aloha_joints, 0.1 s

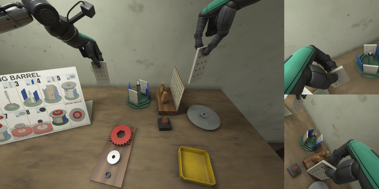R joints 130 63 -87 113 104 -81 25, 430 -172 397, 0 -1 -100, 87 49 -1, 1, tips 16 37 124, 23 53 126, 7 53 125, -10 43 56, -22 41 51. L joints 111 57 -88 103 81 -70 55, 556 183 297, 1 -24 -97, -100 -5 0, 1, tips 15 -37 124, 24 -53 125, 6 -53 126, -10 -43 56, -22 -42 50. Torso joints 283. Base. Head 0 36. Camera 125 0 496, 76 0 -66, 0 -100 0
[1.930, 1.001, -1.533, 1.789, 1.420, -1.216, 0.967, 0.01, 0.015, -0.037, 0.124, 0.024, -0.053, 0.125, 0.006, -0.053, 0.126, -0.010, -0.043, 0.056, -0.022, -0.042, 0.050, 2.267, 1.096, -1.521, 1.966, 1.808, -1.412, 0.433, 0.01, 0.016, 0.037, 0.124, 0.023, 0.053, 0.126, 0.007, 0.053, 0.125, -0.010, 0.043, 0.056, -0.022, 0.041, 0.051, 0.283, 0.000, 0.000, 0.000, -0.001, 0.629]

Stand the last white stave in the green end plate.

[1.907, 0.817, -1.560, 1.648, 1.305, -1.225, 1.140, 0.00, 0.015, -0.053, 0.119, 0.022, -0.046, 0.122, 0.005, -0.044, 0.121, -0.010, -0.043, 0.056, -0.022, -0.042, 0.050, 2.267, 1.096, -1.521, 1.966, 1.809, -1.412, 0.433, 0.00, 0.017, 0.050, 0.120, 0.022, 0.047, 0.122, 0.006, 0.047, 0.122, -0.010, 0.043, 0.056, -0.021, 0.041, 0.051, 0.283, 0.000, 0.000, 0.000, -0.002, 0.628]
